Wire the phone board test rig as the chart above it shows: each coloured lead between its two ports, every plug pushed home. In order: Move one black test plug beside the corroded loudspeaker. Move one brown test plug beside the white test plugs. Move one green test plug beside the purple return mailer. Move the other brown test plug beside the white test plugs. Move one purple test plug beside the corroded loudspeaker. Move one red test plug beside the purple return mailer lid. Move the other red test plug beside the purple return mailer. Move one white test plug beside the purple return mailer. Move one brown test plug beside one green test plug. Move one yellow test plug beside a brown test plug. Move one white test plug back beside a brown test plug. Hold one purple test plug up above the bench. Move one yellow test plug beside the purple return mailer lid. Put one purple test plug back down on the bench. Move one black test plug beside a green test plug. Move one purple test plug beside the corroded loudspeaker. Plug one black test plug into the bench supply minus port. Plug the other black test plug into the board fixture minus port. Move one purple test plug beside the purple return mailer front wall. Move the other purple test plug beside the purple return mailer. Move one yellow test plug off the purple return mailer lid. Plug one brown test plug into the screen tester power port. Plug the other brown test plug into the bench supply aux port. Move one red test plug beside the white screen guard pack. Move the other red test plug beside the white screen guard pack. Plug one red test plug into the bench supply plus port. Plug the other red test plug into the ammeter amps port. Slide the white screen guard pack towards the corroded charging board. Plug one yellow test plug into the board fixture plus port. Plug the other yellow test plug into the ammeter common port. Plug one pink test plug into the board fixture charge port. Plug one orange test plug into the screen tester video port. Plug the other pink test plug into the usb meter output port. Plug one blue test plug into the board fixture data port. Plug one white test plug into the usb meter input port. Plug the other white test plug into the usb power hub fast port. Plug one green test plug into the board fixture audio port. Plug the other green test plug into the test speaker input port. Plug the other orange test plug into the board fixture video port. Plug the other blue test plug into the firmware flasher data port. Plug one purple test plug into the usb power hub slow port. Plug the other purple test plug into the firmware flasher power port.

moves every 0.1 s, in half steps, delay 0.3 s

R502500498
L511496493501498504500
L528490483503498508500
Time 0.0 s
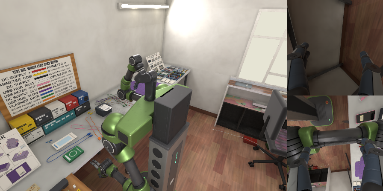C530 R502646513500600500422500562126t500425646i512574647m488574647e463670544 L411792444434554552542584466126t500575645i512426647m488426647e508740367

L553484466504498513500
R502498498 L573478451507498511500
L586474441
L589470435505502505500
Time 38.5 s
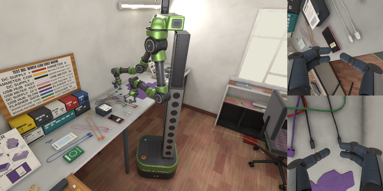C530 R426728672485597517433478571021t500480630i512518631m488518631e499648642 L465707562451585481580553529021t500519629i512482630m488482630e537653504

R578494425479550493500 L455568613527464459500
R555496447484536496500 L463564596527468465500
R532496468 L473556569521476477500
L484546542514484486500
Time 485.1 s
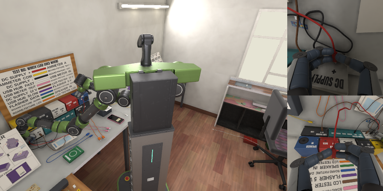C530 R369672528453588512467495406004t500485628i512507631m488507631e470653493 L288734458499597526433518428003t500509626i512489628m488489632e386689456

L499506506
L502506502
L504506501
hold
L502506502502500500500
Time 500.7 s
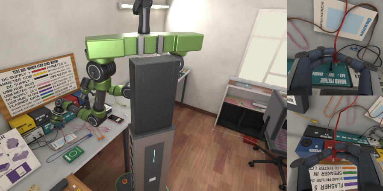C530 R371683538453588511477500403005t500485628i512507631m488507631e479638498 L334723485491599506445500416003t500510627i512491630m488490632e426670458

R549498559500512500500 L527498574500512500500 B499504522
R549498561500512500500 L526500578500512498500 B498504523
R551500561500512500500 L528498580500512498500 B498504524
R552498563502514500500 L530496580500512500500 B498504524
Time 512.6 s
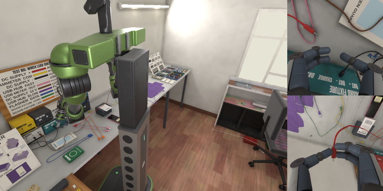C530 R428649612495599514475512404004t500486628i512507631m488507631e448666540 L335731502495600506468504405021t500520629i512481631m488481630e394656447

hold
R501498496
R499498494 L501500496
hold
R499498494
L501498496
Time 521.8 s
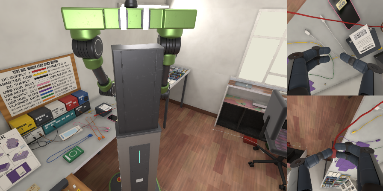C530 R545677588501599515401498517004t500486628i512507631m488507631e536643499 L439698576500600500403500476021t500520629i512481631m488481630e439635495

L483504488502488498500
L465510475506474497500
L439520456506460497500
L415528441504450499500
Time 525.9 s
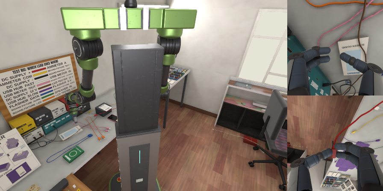C530 R545677588501599515401498517004t500486628i512507631m488507631e536643500 L353731517492600500550505414021t500520629i512481631m488481630e406639477

L507378493530500536500
L507394495526500532500
L504420497519498523500
L502452498512498514500
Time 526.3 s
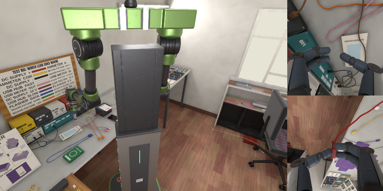C530 R545677588501599515401498517004t500486628i512507631m488507631e536643500 L353717517478597512548522415021t500520629i512481631m488481630e418644465

hold
hold
hold
hold
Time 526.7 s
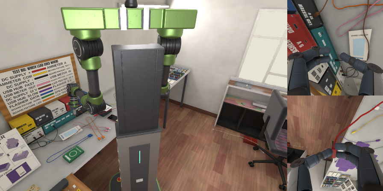C530 R545677588501599515401498517004t500486628i512507631m488507631e536643500 L353702517464590523544539419021t500520629i512481631m488481630e427645457

hold
hold
hold
hold
hold
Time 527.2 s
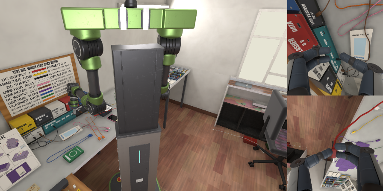C530 R545677588501599515401498517004t500486628i512507631m488507631e536643500 L353701517463590524544540419021t500520629i512481631m488481630e427645456

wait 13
R486484496504496499500 L497498479498508498500
R469466494510492499500 L489498456495516493500
R443440491518484498500 L482498423491528489500
R423420488525480497500 L475496398486536484500
R407406488529476498500 L471496377482544484500
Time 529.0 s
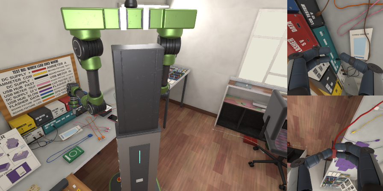C530 R544676588501599516401499516004t500486628i512507631m488507631e535643499 L353701516464590524542539418021t500520629i512481631m488481630e427645456

R399398487531474498500 L469496367480546481500
R395396486532472500500 L467496363478548483500
R395394486534472500500 L468496361476548483500
R397394487534472502500 L469496361474550485500
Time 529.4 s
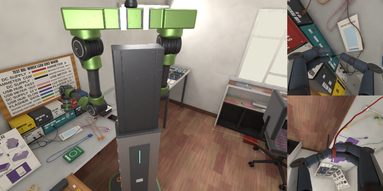C530 R534665587501596527400499507004t500486628i512507631m488507631e534644495 L350701502475594524530532410021t500520629i512481631m488481630e429645454

R397394487534472504500 L469496361472548486500
R397394487533472506500 L471496365471546488500
R397394487531472506500 L472496375473542492500
R395396484531472508500 L477496396476536495500
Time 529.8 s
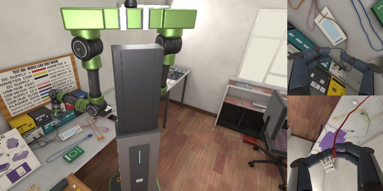C530 R516648586496590544400500491004t500486628i512507631m488507631e531644493 L345701480490598518507519402021t500520629i512481631m488481630e429645454

R393400482529470508500 L484498423482526496500
R392404478527470510500 L490498454488516498500
R390406476523470509500 L495498477
R387412469519470509500
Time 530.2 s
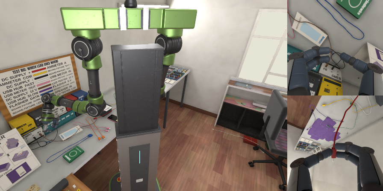C530 R497629584484579559403500474004t500486628i512507631m488507631e527643495 L340700458500600504481504402021t500520629i512481631m488481630e428645454

R384416465515468508500
R382420461513468508500t500504498i500496497m500495497 L502498498
R382422459511468507500
R382424459511468507500t500505498i500495497m500494497
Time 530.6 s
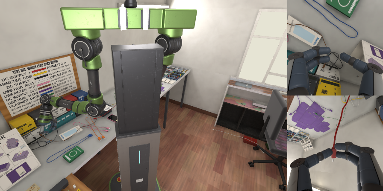C530 R478613580470570565409500458004t500486628i512507631m488507631e519641498 L339700454500600500476500403021t500520629i512481631m488481630e427645454

R381424456511468507500
R383424457509468509500t500505498i500496498m500495497
R385426457507468507500
R389430457505470507500
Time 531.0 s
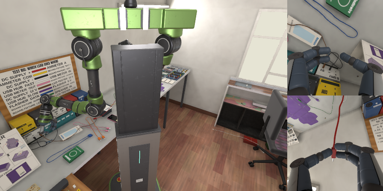C530 R458601574456564563418501443004t500485628i512507630m488507631e508638501 L339700454500600500476500403021t500520629i512481631m488481630e428645454

R391436458503472504500
R394440458500474502500
R396444458498476500500
R402446459496480498500
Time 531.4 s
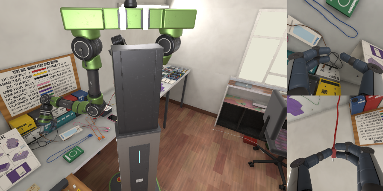C530 R438589567444560557429500430004t500485628i512508631m488507631e495632503 L339700454500600500476500403021t500520629i512481631m488481630e428645454

R404450459497480496500
R408452460497482494500
R410454460495482493500
R412454460495482493500
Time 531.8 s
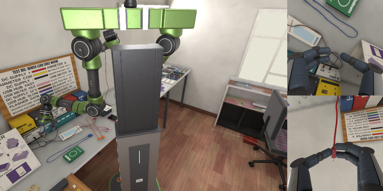C530 R421580561438561549438500421004t500485628i512508631m488507631e483624503 L339700454500600500476500403021t500520629i512481631m488481630e428645454

R412454460495482493500
R412456460495482493500
R413454459497482494500
R414452461497484494500
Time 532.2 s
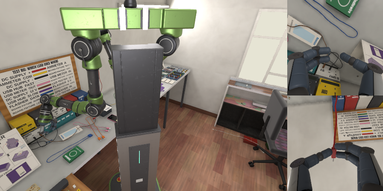C530 R405573555436565541446500416004t500485628i512508631m488507631e472614503 L339700454500600500476500403021t500520629i512481631m488481630e428645454

R421446460497484496500
R428440463497486496500
R436434462498488498500
R448428465498488498500
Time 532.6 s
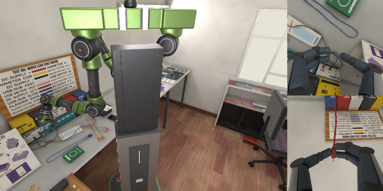C530 R390566548436569533455501411004t500485628i512508631m488507631e462603501 L339700454500600500476500403021t500520629i512481631m488481630e428645454

R456424466500490500500
R464420467500492500500
R468422468500492500500
R473428472
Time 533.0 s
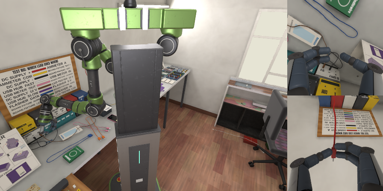C530 R380558543435571528460500408004t500485628i512508631m488507631e455591500 L339700454500600500476500403021t500520629i512481631m488481630e428645454

R479440477500494502500
R486458482
hold
hold
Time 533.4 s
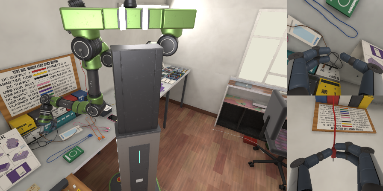C530 R373544538434571525465500406004t500485628i512508631m488507631e450579498 L339700454500600500476500403021t500520629i512481631m488481630e428645454

hold
hold
hold
hold
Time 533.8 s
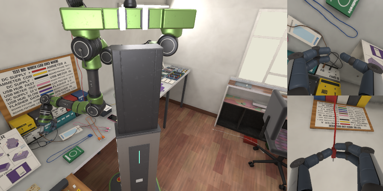C530 R372540537433571524466500406004t500485628i512508631m488507631e448574497 L339700454500600500476500403021t500520629i512481631m488481630e428645454

R508500499
hold
hold
hold
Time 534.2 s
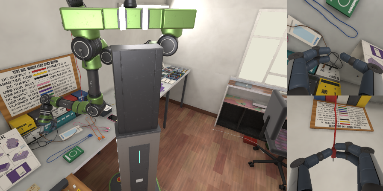C530 R372540537433571524466500406004t500485628i512508631m488507631e448574497 L339700454500600500476500403021t500520629i512481631m488481630e428645454

hold
R504498497
hold
hold
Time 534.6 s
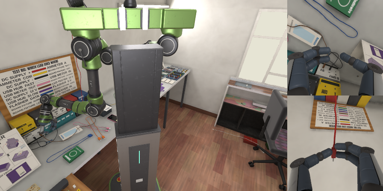C530 R372540537433570524466500406004t500485628i512508631m488507631e448574497 L339700454500600500476500403021t500520629i512481631m488481630e428645454

hold
hold
hold
hold
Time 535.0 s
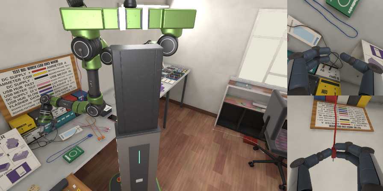C530 R372540537433571524466500406004t500485628i512508631m488507631e448574497 L339700454500600500476500403021t500520629i512481631m488481630e428645454

hold
hold
hold
hold
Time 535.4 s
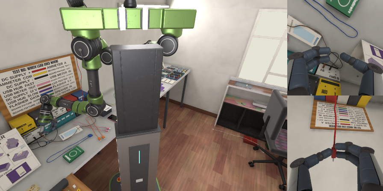C530 R372540537433571524466500406004t500485628i512508631m488507631e448574497 L339700454500600500476500403021t500520629i512481631m488481630e428645454

hold
hold
hold
hold
